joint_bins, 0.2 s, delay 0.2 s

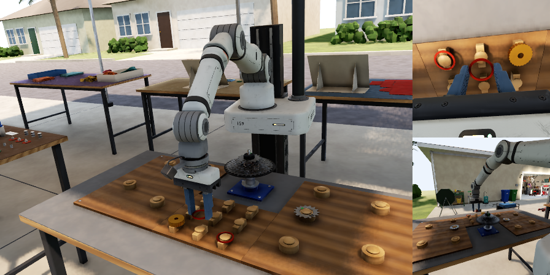R joints -3 65 58 0 57 14, 772 38 67, 1 1 -100, -20 -98 -1, 42. Torso joints 578. Base. Camera 1446 383 514, -86 -40 -32, -39 92 -9

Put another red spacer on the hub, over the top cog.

125 101 168 128 115 131 75 128 128 128 128
